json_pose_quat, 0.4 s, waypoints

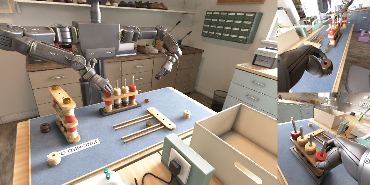R 430 -77 141, -18 44 -88, 94 34 -2, 37, tips 13 14 104, 20 63 105, 5 63 105, -9 36 47, -18 35 42. L 346 326 143, -32 -37 -87, -76 65 0, 31, tips 13 -14 105, 20 -58 105, 4 -58 106, -8 -35 47, -18 -35 43. Base. Camera 1161 -347 526, -75 48 -45, 51 86 5
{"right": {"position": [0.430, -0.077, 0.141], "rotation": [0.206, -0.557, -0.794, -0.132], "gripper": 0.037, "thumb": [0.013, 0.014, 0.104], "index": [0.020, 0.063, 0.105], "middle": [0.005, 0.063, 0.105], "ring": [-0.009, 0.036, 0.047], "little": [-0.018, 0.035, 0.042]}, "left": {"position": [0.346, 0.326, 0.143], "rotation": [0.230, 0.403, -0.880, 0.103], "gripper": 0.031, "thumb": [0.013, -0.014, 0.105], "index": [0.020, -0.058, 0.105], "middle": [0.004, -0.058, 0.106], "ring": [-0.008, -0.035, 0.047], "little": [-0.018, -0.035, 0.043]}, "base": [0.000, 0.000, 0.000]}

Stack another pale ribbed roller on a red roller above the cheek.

{"right": {"position": [0.472, -0.125, 0.164], "rotation": [0.202, -0.557, -0.794, -0.138], "gripper": 0.058, "thumb": [0.013, 0.004, 0.104], "index": [0.020, 0.074, 0.105], "middle": [0.005, 0.074, 0.105], "ring": [-0.009, 0.034, 0.052], "little": [-0.018, 0.033, 0.047]}, "left": {"position": [0.349, 0.199, 0.188], "rotation": [0.235, 0.396, -0.881, 0.103], "gripper": 0.016, "thumb": [0.015, -0.046, 0.095], "index": [0.018, -0.042, 0.100], "middle": [0.005, -0.042, 0.099], "ring": [-0.008, -0.036, 0.047], "little": [-0.018, -0.036, 0.043]}}
